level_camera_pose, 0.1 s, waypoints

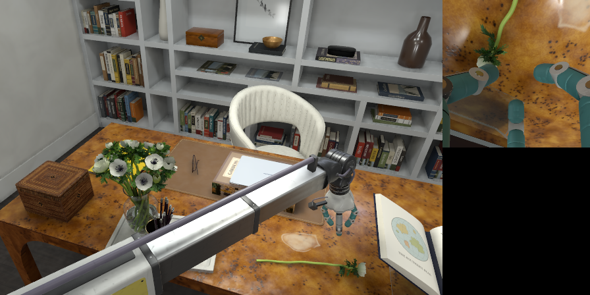R 401 804 771, 18 98 -6, 30 0 96, 41, tips 0 -28 146, 25 14 147, -25 14 147. Camera 978, 1 55 84, 100 -2 0
R600701443518598494530500596041t500500500i500500500m500500500

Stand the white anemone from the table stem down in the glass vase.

R600718443519598494530500596041
